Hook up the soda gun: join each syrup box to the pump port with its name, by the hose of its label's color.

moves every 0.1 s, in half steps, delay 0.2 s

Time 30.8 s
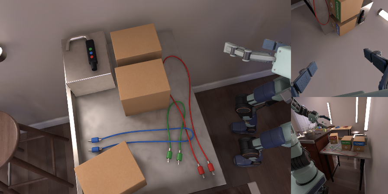C565 R562641356452552571413463468138e656587368

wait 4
Re492500507
hold
hold
Re494500507
hold
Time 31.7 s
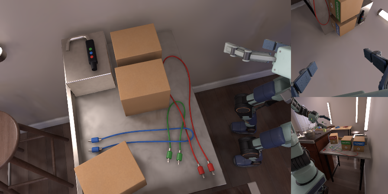C565 R562641356452552571413463468138e655587369

hold
hold
hold
B504498505
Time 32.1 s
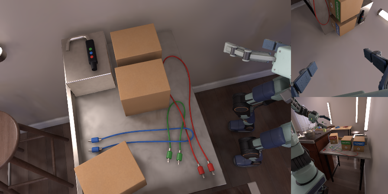C565 R563641356452551571413463468138e654587370

B513492517
B525484532
B536477545
B543473555
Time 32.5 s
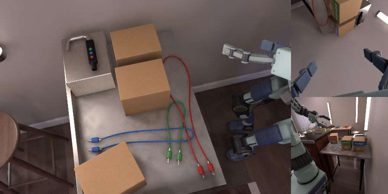C565 R560641354450551570414463465138e652587371

B546472559
B545473556
B540476550
B531481539
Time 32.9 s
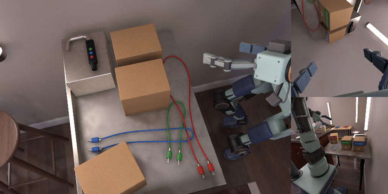C565 R543641349438551559422463449138e629587383

B519488525
hold
hold
B500500500
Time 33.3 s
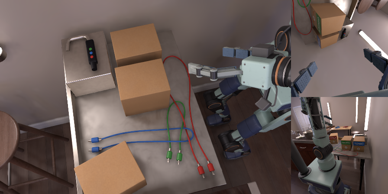C565 R535641345433552553426463443138e619587386

hold
hold
hold
R475504501488508502460e507500489
